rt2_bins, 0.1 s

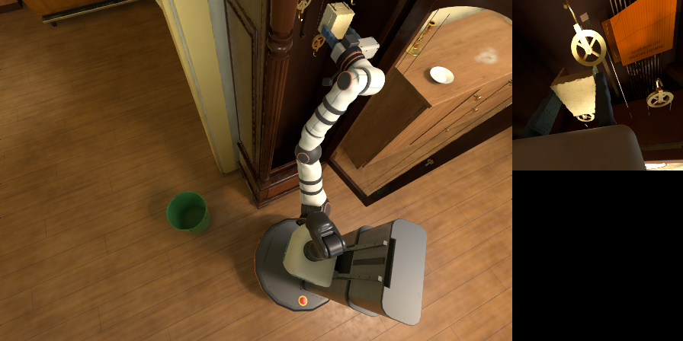R 249 -545 1180, 68 -73 0, 73 68 12, 61. Camera 222 130 1630, 13 -38 -92, -94 -35 1

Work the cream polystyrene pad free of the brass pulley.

0 128 128 128 128 128 128 183
